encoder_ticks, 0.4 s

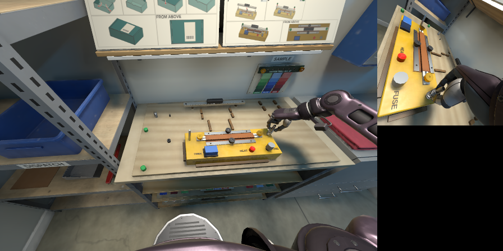R joints 63 82 -64 87 115 -64 -53, 452 -395 128, 0 0 -100, 64 77 0, 6, tips 13 26 104, 13 52 105, 6 38 54, -8 35 48, -18 34 44. Torso joints 687. Base. Camera 129 -9 545, 66 -4 -75, -7 -100 0
2761,2981,1315,3036,3356,1324,1442,6,13,26,104,13,52,105,6,38,54,-8,35,48,-18,34,44,687,0,0,2048

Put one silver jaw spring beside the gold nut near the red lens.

2754,2980,1312,3035,3357,1334,1436,0,13,33,102,14,46,103,6,38,54,-8,35,49,-18,34,44,687,0,0,2048
